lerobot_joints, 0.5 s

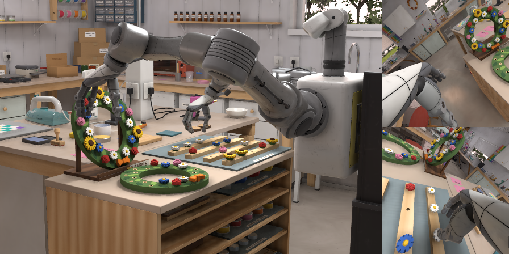R joints 67 64 -58 79 104 -59 -28, 751 -350 949, 0 1 -100, 63 78 1, 39, tips 14 23 134, 26 78 135, 7 78 135, -11 43 71. L joints 34 117 -22 120 100 -56 33, 523 497 1152, 0 0 -100, -100 0 0, 104, tips 9 10 133, 25 -112 135, 6 -113 135, -11 -113 131. Torso joints 667. Base. Camera -546 1704 1421, 53 -82 -19, -84 -54 1
{"right_j1.pos": 67.0, "right_j2.pos": 64.4, "right_j3.pos": -57.8, "right_j4.pos": 78.8, "right_j5.pos": 103.8, "right_j6.pos": -59.3, "right_j7.pos": -27.9, "right_grip.pos": 37, "right_thumb_x.pos": 14.0, "right_thumb_y.pos": 23.0, "right_thumb_z.pos": 134.3, "right_index_x.pos": 25.8, "right_index_y.pos": 78.1, "right_index_z.pos": 135.4, "right_middle_x.pos": 6.7, "right_middle_y.pos": 78.0, "right_middle_z.pos": 135.3, "right_ring_x.pos": -10.5, "right_ring_y.pos": 43.3, "right_ring_z.pos": 71.2, "left_j1.pos": 33.9, "left_j2.pos": 117.4, "left_j3.pos": -22.1, "left_j4.pos": 120.2, "left_j5.pos": 99.9, "left_j6.pos": -55.9, "left_j7.pos": 32.8, "left_grip.pos": 100, "left_thumb_x.pos": 8.8, "left_thumb_y.pos": 9.9, "left_thumb_z.pos": 133.1, "left_index_x.pos": 24.9, "left_index_y.pos": -112.5, "left_index_z.pos": 134.8, "left_middle_x.pos": 6.5, "left_middle_y.pos": -112.6, "left_middle_z.pos": 135.3, "left_ring_x.pos": -11.3, "left_ring_y.pos": -113.2, "left_ring_z.pos": 131.3, "t1.pos": 666.8, "forward.pos": 0.0, "left.pos": 0.0, "turn_left.pos": 0.0}

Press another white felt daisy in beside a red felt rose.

{"right_j1.pos": 67.4, "right_j2.pos": 64.6, "right_j3.pos": -58.8, "right_j4.pos": 74.8, "right_j5.pos": 105.6, "right_j6.pos": -59.8, "right_j7.pos": -31.5, "right_grip.pos": 37, "right_thumb_x.pos": 14.4, "right_thumb_y.pos": 23.0, "right_thumb_z.pos": 134.3, "right_index_x.pos": 25.7, "right_index_y.pos": 78.1, "right_index_z.pos": 135.7, "right_middle_x.pos": 6.7, "right_middle_y.pos": 77.3, "right_middle_z.pos": 134.8, "right_ring_x.pos": -10.6, "right_ring_y.pos": 43.3, "right_ring_z.pos": 71.3, "left_j1.pos": 33.9, "left_j2.pos": 117.3, "left_j3.pos": -21.7, "left_j4.pos": 120.0, "left_j5.pos": 100.0, "left_j6.pos": -56.4, "left_j7.pos": 32.7, "left_grip.pos": 100, "left_thumb_x.pos": 8.8, "left_thumb_y.pos": 9.9, "left_thumb_z.pos": 133.1, "left_index_x.pos": 24.9, "left_index_y.pos": -112.5, "left_index_z.pos": 134.8, "left_middle_x.pos": 6.5, "left_middle_y.pos": -112.6, "left_middle_z.pos": 135.3, "left_ring_x.pos": -11.3, "left_ring_y.pos": -113.2, "left_ring_z.pos": 131.3, "t1.pos": 663.9, "forward.pos": -0.1, "left.pos": 0.1, "turn_left.pos": 0.0}
